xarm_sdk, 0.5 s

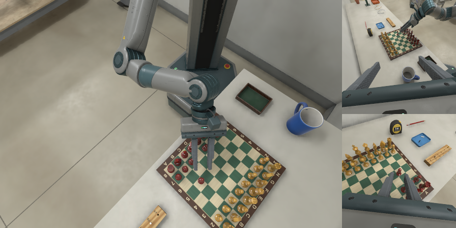R 752 -149 835, 66 1 -75, 2 -100 0, 34. L 650 290 1036, 21 -71 -67, -92 -37 10, 128. Camera 849 -237 1462, -41 -1 -91, 3 100 -3
right.set_servo_cartesian([752.0, -149.3, 835.0, 179.9, -41.5, 1.3])
right.set_gripper_position(226)
left.set_servo_cartesian([650.3, 289.9, 1035.6, 171.6, -47.3, -61.9])
left.set_gripper_position(850)

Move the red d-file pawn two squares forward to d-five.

right.set_servo_cartesian([780.8, -149.4, 804.6, 179.9, -41.5, 1.3])
left.set_servo_cartesian([650.4, 290.1, 1035.5, 171.7, -47.2, -62.0])
